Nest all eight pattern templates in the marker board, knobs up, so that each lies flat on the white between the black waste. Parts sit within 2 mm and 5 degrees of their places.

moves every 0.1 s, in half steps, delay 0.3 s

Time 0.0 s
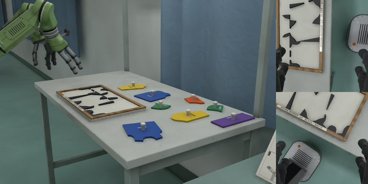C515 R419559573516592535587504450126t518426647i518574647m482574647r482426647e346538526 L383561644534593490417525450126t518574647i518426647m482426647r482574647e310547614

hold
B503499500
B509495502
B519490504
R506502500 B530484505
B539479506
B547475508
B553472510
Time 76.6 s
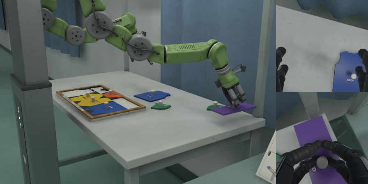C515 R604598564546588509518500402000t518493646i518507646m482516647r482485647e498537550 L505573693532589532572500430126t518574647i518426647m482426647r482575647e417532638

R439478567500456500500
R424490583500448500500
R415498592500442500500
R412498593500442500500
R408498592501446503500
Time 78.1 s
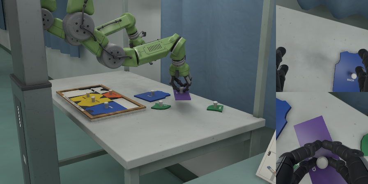C515 R548595617517588543594499465000t518493646i518507646m482516647r482485647e469545554 L504573693532589532572500430126t518574647i518426647m482426647r482575647e417532638

R371500525501472503500
R369500509501474503500
R369500496499474502500
R371506484499474502500
R378514478501474503500
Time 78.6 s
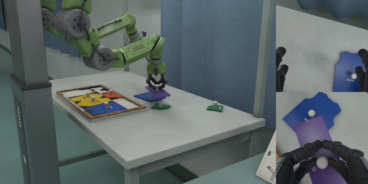C515 R518595629504589546600499493000t518493646i518507646m482516647r482485647e457546550 L504573693532589532572500430126t518574647i518426647m482426647r482575647e417532638

R393528473501478503500
R414538474500482500500
R443542481500488500500
R470536489
R488522493
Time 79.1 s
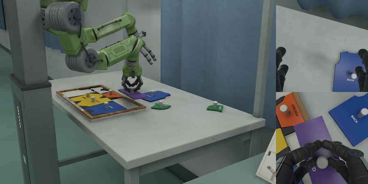C515 R487598626494589546599499514000t518493646i518507646m482516647r482485647e445545535 L504573693532589532572500430126t518574647i518426647m482426647r482575647e417532638

hold
hold
hold
hold
hold
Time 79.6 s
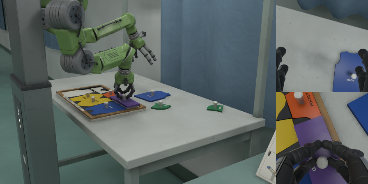C515 R479605623492589546598499519000t518493646i518507646m482516647r482485647e442546530 L505573693532589532572500430126t518574647i518426647m482426647r482575647e417532638

hold
R501498498
hold
R499498497
hold
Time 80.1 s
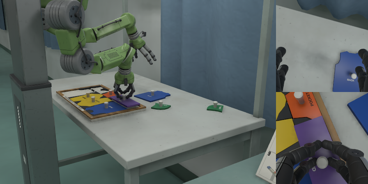C515 R479605623491589546598500519000t518493646i518507646m482516647r482485647e442546530 L504573693532589532572500430126t518574647i518426647m482426647r482575647e417532638

hold
R501500498500498500500
R503502499
R500506500
R498508499
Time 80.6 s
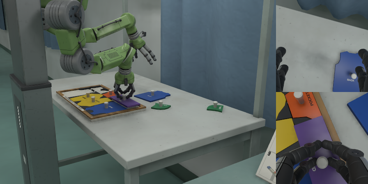C515 R479605623491589546598500519000t518493646i518507646m482516647r482485647e442546530 L504573693532589532572500430126t518574647i518426647m482426647r482575647e417532638

R499510497
R499508497
R498506499
R498504499
hold
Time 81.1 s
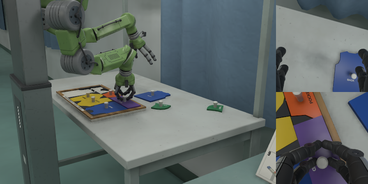C515 R479608623491589546598500520000t518493646i518507646m482516647r482485647e442546530 L504573693532589532572500430126t518574647i518426647m482426647r482575647e417532638

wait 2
Rt500500499i500499499m500495498r500504498 Lt500495500i500505500m500506500r500494500
Rt500491501i500508501m500502500r500498500 Lt500489500i500511500m500511500r500488500
Rt500482501i500518501m500510500r500490500 Lt500489500i500511500m500512500r500488500
Rt500480501i500520501m500512500r500488500 Lt500491500i500511500m500511500r500489500
Rt500487500i500515500r500489500 Lt500494500i500511500m500511500r500489500
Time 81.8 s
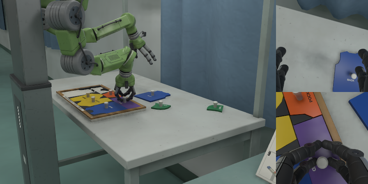C515 R479608623491589546598500520000t518493646i518507646m482516647r482485647e442546530 L504573693532589532572500430126t518572647i518428647m482428647r482573647e417532638

Rr500494500 Lt500495500i500511500m500511500r500489500
Lt500495500i500511500m500511500r500489500
Lt500493500i500511500m500511500r500489500
Lt500492500i500511500m500511500r500489500
Lt500492500i500511500m500511500r500489500
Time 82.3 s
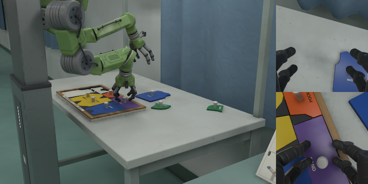C515 R479608623491589546598500520038t518472647i518527647m482527647r482472647e442546530 L504573693532589532572500430096t518558647i518446647m482446647r482554647e417532638

Lt500492500i500511500m500512500r500488500
Lt500491500i500512500m500512500r500488500
Lt500491500i500510500m500505500r500494500
Lt500490500i500506500m500506500r500494500
Lt500488500i500504500
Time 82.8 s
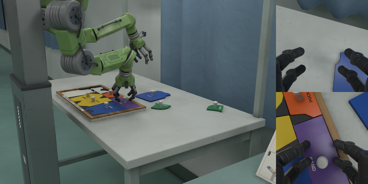C515 R479608623491589546598500520040t518472647i518528647m482528647r482472647e442546530 L504573693532589532572500430069t518547647i518462647m482462647r482538647e417532638

Lt500498499i500505499m500505499r500495499
Lt500492498i500513497m500514497r500486497
Lt500496500i500500499m500501500r500499500
Lt500493499i500505499m500506499r500494499
R498498499 Lt500499500i500493501m500494501r500506501
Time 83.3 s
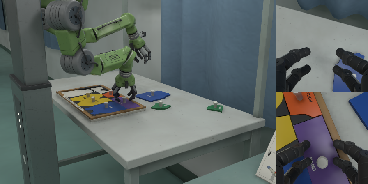C515 R479608623491589546598500520040t518472647i518528647m482528647r482472647e442546530 L504573693532589532572500430044t518532647i518472647m482471647r482529647e417532638

R498496499 Lt500501500
Li500495501
R503484499 Lt500501501
R511462500500502500500
R530444500500506500500 L505508487500508500500r500501500
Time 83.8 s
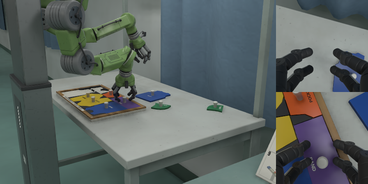C515 R479608623491589546598500520040t518472647i518528647m482528647r482472647e442546530 L504573693532589532572500430037t518527646i518474646m482475646r482525646e417532638

R553440501498512499500 L516524463499520502500
R582450503498518499500 L526540441497532503500
R606466503498522499500 L535550428496540505500
R621482500496526499500 L539556425496544505500
R627490496496528499500 L537558422498544506500
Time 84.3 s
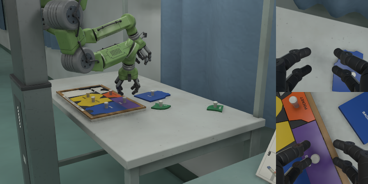C515 R485599623493589546599500516040t518472647i518528647m482528647r482472647e443545533 L506575690533589530567500426040t518528647i518472646m482473646r482528646e417533637

R628494494496528499500 L536556426498542506500
R627496492496528499500e567504548 L532554431499538504500e511504498
R626496487496528499500 L526546441497532503500
R625496485496530499500 L519536456497524503500
R620494481498530499500 L511524470499516502500
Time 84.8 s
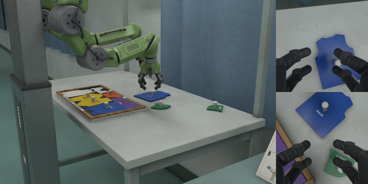C515 R516594623503590544600500494040t518472647i518528647m482528647r482472647e455545547 L516590671537592515536501407040t518528647i518472646m482473646r482528646e420536636

R612494475498530499500 L503512486500508500500
R593494473496528499500
R574496474496526499500
R547498481498518499500
R521498491e514494503 Le502508501
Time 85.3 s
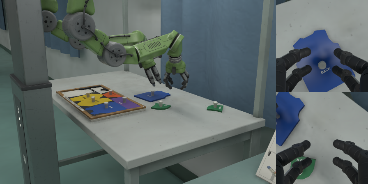C515 R548593618512591540595501469040t518472647i518528647m482528647r482472647e473543556 L521599660537593507518501402040t518528647i518472646m482473646r482528646e423536636

R503498497
hold
hold
hold
R497500501
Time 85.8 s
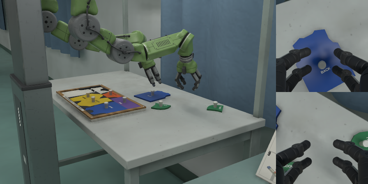C515 R560592614517591537590500457040t518472647i518528647m482528647r482472647e479541558 L520599660537593507518500402040t518528647i518472646m482473646r482528646e423538636

R497500501 L500498500
R497500501
hold
hold
hold
Re500486500 L499522497t500494500i500505500m500504500r500495500e502494501
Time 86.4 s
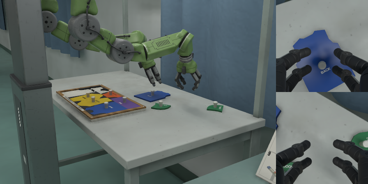C515 R559593615517591537590500457040t518472647i518528647m482528647r482472647e479541558 L521598660537593507518500402040t518528647i518472646m482473646r482528646e423537636

L497546497
L496556499t500494500i500505500m500504500
L496554499t500494500i500505500m500504500r500495500
L498538499t500494500i500505500m500504500r500496500
L496526499t500494500i500505500m500504500r500496500
L498510499t500494500i500505500m500504500r500496500
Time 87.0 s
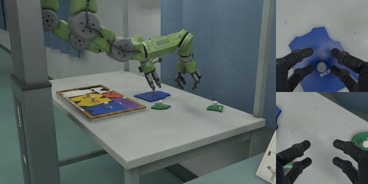C515 R559593615517591537590500457040t518472647i518528647m482528647r482472647e479539558 L520606660536593507518500402030t518523647i518477646m482476646r482524646e424538636

Lt500494500i500505500m500504500r500496500
Lt500494500i500505500m500504500r500496500
Lt500494500i500505500m500504500r500496500
Lt500494500i500505500m500504500r500495500
Lt500494500i500505500m500499500r500501500
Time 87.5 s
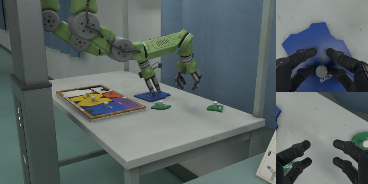C515 R559593615517591537590500457040t518472647i518528647m482528647r482472647e479539558 L521612660537593507518500402014t518513647i518484647m482482646r482518646e424539636

Li500505500m500499500r500501500
Li500505500
Li500505500
Lt500497498i500504498m500505498r500495498
Lt500495498i500506497m500507498r500493498
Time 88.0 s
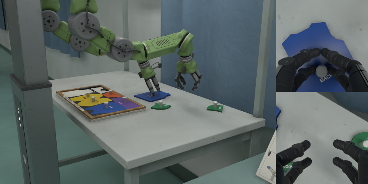C515 R559593615517591537590500457040t518472647i518528647m482528647r482472647e479539558 L520612660537593507518500402000t518505647i518490647m482482647r482517647e424539636

Li500505497
Lt500495498
L498496499
L498488499
L498478499
L498460499
L498448499i500505498
L498444499t500497498
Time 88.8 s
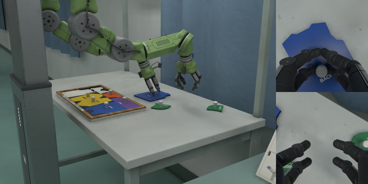C515 R559593615517591537590500457040t518472647i518528647m482528647r482472647e479539558 L520611660537593507518500402000t518504647i518491647m482484647r482516647e424539636

L498446499
L498464499
hold
Li500504498
hold
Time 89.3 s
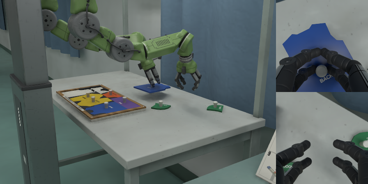C515 R559593615517591537590500457040t518472647i518528647m482528647r482472647e479539558 L520599660537593507518500402000t518504646i518491647m482484647r482516647e423536635

hold
hold
hold
R513496481500516500500 L482482485500502500500
R531496462500532500500 L462468469500504500500
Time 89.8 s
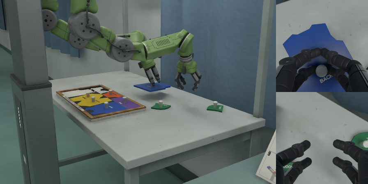C515 R559593615517591537590500457040t518472647i518528647m482528647r482472647e479539558 L521599660537593507518500402000t518504646i518491646m482484647r482516647e423536636

R545494446501544498500 L437468445500508500500
R550494440501550498500 L420478428500510500500
R552492436501554498500 L411490418500510500500t500498498
R554492435501554498500 L409496417498510499500i500504498
R555494437499554497500 L414500421497510501500t500498499
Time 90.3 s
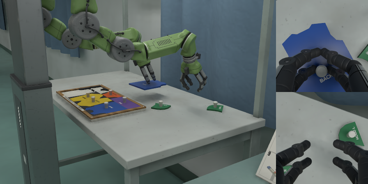C515 R567592607525591532578500438040t518472647i518528647m482528647r482472647e479539557 L512594652537593506514500401000t518504646i518491646m482484647r482516647e415535633

R558494436498554499500 L423500431499508502500e423494499
R556494435498554499500 L438500443499508502500i500503499
R554494435499554497500 L450502456
R552494436499554497500 L471498474
R552494436501554498500 L487500489500502500500
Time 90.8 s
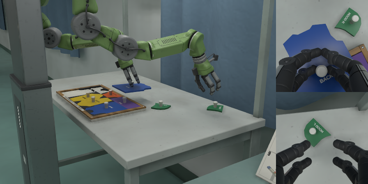C515 R582591590537591517540501409040t518472647i518528647m482528647r482472647e484537556 L491593633538592503506501400000t518505646i518492646m482484647r482516647e392534629

R548492441501550498500
R541494447498544499500
R533494457498536499500
R525494467499528497500
R511496481499516497500
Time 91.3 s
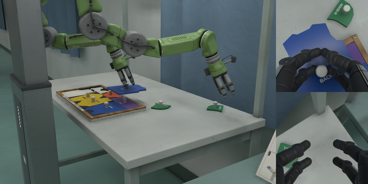C515 R595590573542591499495501400040t518472647i518528647m482528647r482472647e493534555 L486593628538593502504500400000t518504646i518491646m482484647r482516647e385533631

L496496500
hold
R497498501500500500500
hold
hold
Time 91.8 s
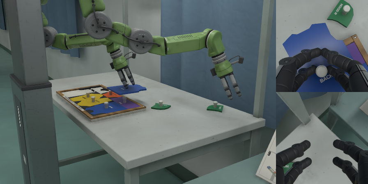C515 R600589567541591491478500402040t518472647i518528647m482528647r482472647e499531556 L486593628538593502504500400000t518504646i518491646m482484647r482516647e385533631

hold
B497505500
B493514500
B487525499
L490498505498500499500 B482534499
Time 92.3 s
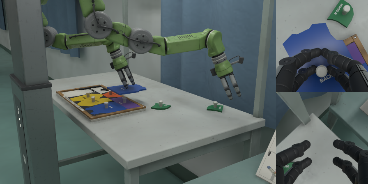C515 R600590567541591491478500402040t518472647i518528647m482528647r482472647e499531556 L486593628538593502504500400000t518504646i518491646m482484647r482516647e385533631

B476543500
B472550500
B469556499
B468559499
B467561499
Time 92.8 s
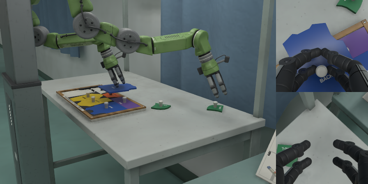C515 R585590576541591491478500402040t518472647i518528647m482528647r482472647e485531563 L471593637537593501504500400000t518504646i518491646m482484647r482516647e372533638

B467561499
B467560499
B469557500
B472552500
B475546499
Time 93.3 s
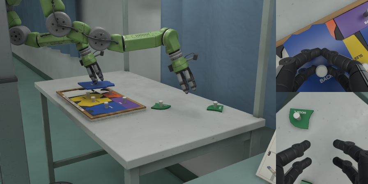C515 R554590593541591490478500402040t518472647i518528647m482528647r482472647e456531581 L441593655538593501503500400000t518504646i518491646m482484647r482516647e343533656

B479538499
B485528500
B490518500
B495508500
L504498495
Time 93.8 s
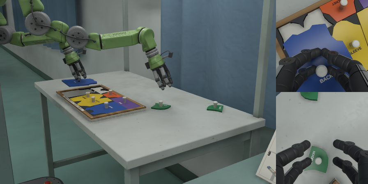C515 R530589608542590490478500403040t518472647i518528647m482528647r482472647e431531595 L416593669538593501503499400000t518504646i518491646m482484647r482516647e318533671

hold
R501500498
hold
hold
hold
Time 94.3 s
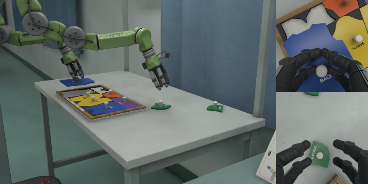C515 R528590609541591490478500403040t518472647i518528647m482528647r482472647e426531598 L414593670538593501503500400000t518504646i518491646m482484647r482516647e313533673

hold
hold
hold
hold
hold
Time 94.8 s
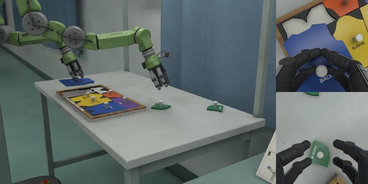C515 R527589609541591490478500403040t518472647i518528647m482528647r482472647e426531598 L414593671538593501503500400000t518504646i518491646m482484647r482516647e313533674

hold
R499516504 L498516499500498500500
R503534510500498500500e506500502 L498534499500496500500e504524501
R503542510 L498544499
R502534505 L500542500
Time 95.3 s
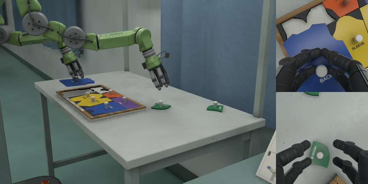C515 R528590609541591490478500403040t518472647i518528647m482528647r482472647e426531598 L414593670538593501503500400000t518504646i518491646m482484647r482516647e313533674

R501518503 L500536500
L496528501
L496514501
hold
L498498499
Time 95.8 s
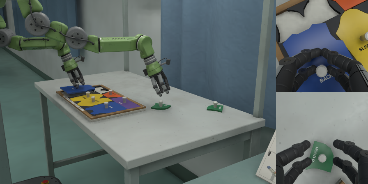C515 R529598611541591491479500402040t518472647i518528647m482528647r482472647e428531599 L414604670537593502505500400000t518504646i518491646m482484647r482516647e314537674

hold
hold
R498502499m500499500r500501500e502488501 Le502488501
R496522499t500505500i500495500m500495500r500505500 L497500501
R496544501 L497504501
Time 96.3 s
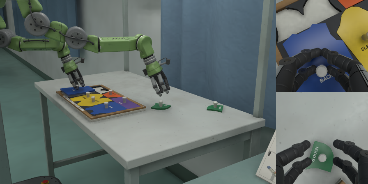C515 R529598611541591491479500402040t518472647i518528647m482528647r482472647e428531599 L414605670537593502505500400000t518504646i518491646m482484647r482516647e314538674

R496556501t500505500i500495500m500495500r500505500 L496512501
R497550501t500505500i500495500m500495500r500505500 L497508501
R498538499501500498500t500505500i500495500m500495500r500505500 L497510501
R498526499t500505500i500495500m500495500r500505500 L498508499
R498508499t500505500i500495500m500495500r500505500 L496506499
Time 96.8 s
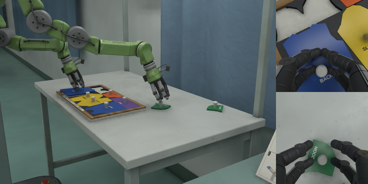C515 R529607611541591491478500402030t518477647i518523646m482523647r482477647e429531599 L414607671537593502505500400000t518504646i518491646m482484647r482516647e314537674

Rt500505500i500495500m500495500r500505500 L496504499
Rt500505500i500495500m500495500r500505500
Rt500505500i500495500m500495500r500506500
Rt500505500i500495500m500500499r500501499
Rt500505500i500495500m500500499r500500499
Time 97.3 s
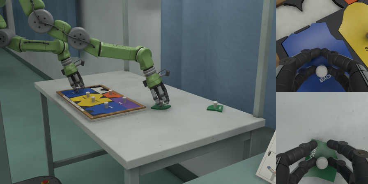C515 R528612611542591491478500402015t518486647i518516647m482516647r482483647e430532600 L414609670538593502505500400000t518504646i518491646m482484647r482516647e314537674

Rt500505500i500495500
Rt500505500i500495500
Ri500495500
Rt500501499i500497499m500496499r500504499
Rt500507496i500489494m500488495r500512495
